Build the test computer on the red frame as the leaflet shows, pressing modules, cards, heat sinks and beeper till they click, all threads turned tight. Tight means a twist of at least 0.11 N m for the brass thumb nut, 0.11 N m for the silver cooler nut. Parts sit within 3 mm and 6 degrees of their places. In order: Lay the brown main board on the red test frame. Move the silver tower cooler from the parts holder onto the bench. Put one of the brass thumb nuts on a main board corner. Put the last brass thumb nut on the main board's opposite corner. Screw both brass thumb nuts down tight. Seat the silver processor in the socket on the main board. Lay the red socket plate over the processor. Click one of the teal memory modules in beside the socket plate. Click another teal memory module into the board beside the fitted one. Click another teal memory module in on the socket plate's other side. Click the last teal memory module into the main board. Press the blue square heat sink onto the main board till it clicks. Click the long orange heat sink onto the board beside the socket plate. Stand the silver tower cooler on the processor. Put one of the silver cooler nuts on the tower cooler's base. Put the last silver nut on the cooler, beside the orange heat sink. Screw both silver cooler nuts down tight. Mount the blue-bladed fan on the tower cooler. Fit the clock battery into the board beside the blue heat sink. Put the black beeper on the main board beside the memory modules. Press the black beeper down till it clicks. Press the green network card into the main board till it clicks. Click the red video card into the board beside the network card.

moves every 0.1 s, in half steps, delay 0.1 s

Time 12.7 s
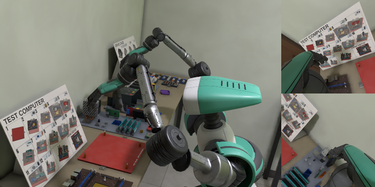C521 R502605609499600500400499503096t515488623i521606624m504606625r487607622l472604602e592604632 L478614506499600500600501497096t515512623i521394624m504394625r487393622l472396602e530608436

R500450500e514438493 L500450500e507464510
R502454499e513442494 L500454500e507464507
R500460500e512448497 L499460498e509464503
R500460500e511448498 L500460500e509464503
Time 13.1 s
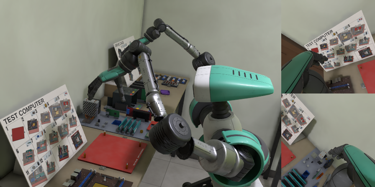C521 R502594609499600499400499503096t515488623i521606624m504606625r487607622l472604602e595591630 L478604506499600499600501497096t515512623i521394624m504394625r487393622l472396602e532600438

R500458500e511446498 L500460500e509464506
R500456500e511444495 L500456500e509462506
R500460500e509448496 L500460500e509464506
R500460500e509450496 L500460500e509464506
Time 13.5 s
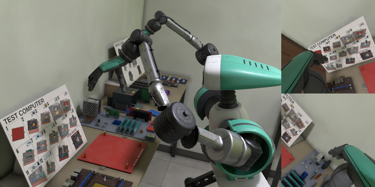C521 R502585609499600499400499503096t515488623i521606624m504606625r487607622l472604602e597579629 L478595506499600499600501497096t515512623i521394624m504394625r487393622l472396602e534592440

R500460500e509450496 L498460501e509464506
R500462500e508450497 L500462500e508466504
R499458498e507448495 L500458500e509464506
R499460498e507448495 L500460500e509464506
